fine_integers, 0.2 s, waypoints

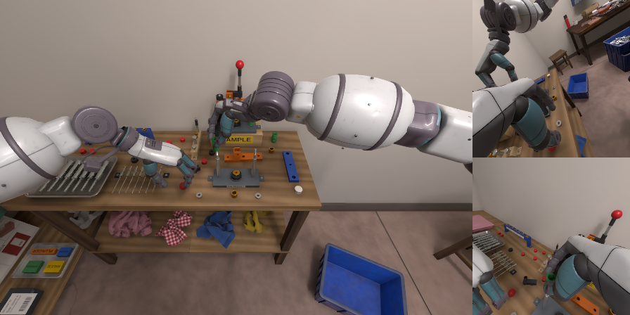R 698 61 206, -9 39 -92, 94 34 6, 15, tips 22 38 153, 34 73 155, 9 74 154. L 583 184 137, 1 -6 -100, -18 98 -6, 47, tips 21 -24 153, 34 -92 154, 9 -92 154. Base. Head 0 46. Camera 214 0 620, 69 0 -72, 0 -100 0
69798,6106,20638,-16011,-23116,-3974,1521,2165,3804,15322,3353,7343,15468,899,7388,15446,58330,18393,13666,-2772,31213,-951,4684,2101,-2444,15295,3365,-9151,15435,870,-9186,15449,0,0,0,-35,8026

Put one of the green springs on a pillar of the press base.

69799,6106,18638,-16015,-23116,-3977,75,2329,5183,14966,3220,6724,15294,812,6748,15200,58333,18397,13664,-2772,31212,-952,4712,2101,-2455,15296,3363,-9155,15433,868,-9190,15445,-2,3,-1,-30,8029
